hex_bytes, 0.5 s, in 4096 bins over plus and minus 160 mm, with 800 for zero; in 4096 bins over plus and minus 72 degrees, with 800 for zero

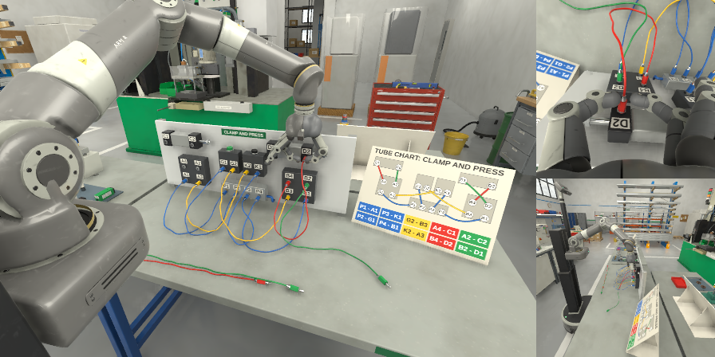R 113 355 829, 3 99 13, -96 0 26, 14, tips 0 -20 158, 30 114 165, 0 17 160, -30 115 165. Base. Camera 1392, -1 45 89, 100 2 0

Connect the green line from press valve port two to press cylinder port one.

90E80E67D800800800E9380080080080083C7D080080080080082C7DE800800800
